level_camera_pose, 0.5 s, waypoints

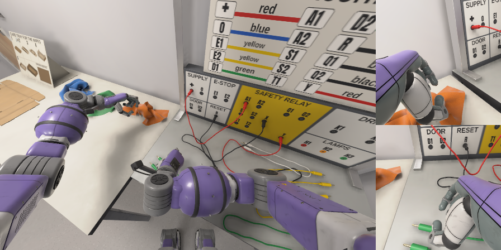R -93 492 206, -44 83 34, 68 6 73, 12, tips 18 28 106, 18 66 108, 7 43 74, -10 40 66. L -258 446 442, 55 84 3, -53 38 -76, 11, tips 17 -29 107, 17 -66 108, 7 -44 74, -10 -40 66. Base. Head 0 52. Camera 1361, 0 79 62, 100 0 0
R477623302456583534568506573012t500500500i500500500m500500500r500500500 L435612361555584503447538424011t500500500i500500500m500500500r500500500 B500500500 E500500

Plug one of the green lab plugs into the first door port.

R476627300459585534565501576012 L436612361
